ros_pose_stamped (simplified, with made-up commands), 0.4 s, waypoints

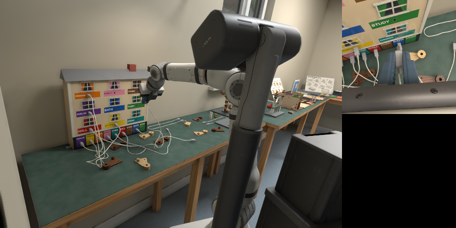R 575 216 993, 65 14 -75, 22 -98 1, 11. Base. Camera -331 391 1246, 89 -32 -32, -31 -95 9
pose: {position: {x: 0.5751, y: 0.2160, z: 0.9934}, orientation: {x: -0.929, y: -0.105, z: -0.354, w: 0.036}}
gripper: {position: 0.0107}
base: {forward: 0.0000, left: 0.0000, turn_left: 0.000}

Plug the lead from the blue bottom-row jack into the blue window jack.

pose: {position: {x: 0.5463, y: 0.3020, z: 0.9633}, orientation: {x: -0.917, y: -0.177, z: -0.350, w: 0.066}}
gripper: {position: 0.0000}
base: {forward: 0.0001, left: 0.0000, turn_left: 0.000}
